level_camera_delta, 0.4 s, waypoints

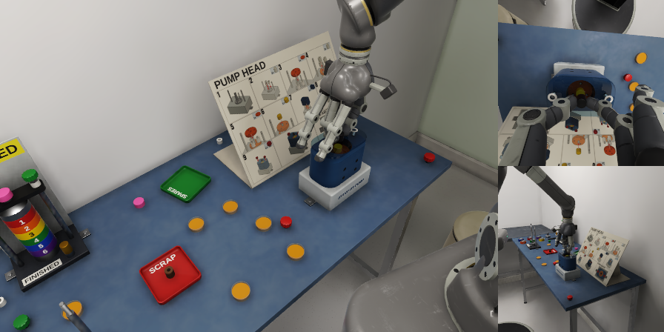R 178 522 672, -5 100 -4, -77 -7 -63, 13, tips 0 -18 175, 30 103 174, 0 18 177, -30 98 176. Base. Camera 703, -5 68 74, 100 7 0

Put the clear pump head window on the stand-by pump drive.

R501512500500501500488t500525488i500505496m500462479r500500500 B500500500
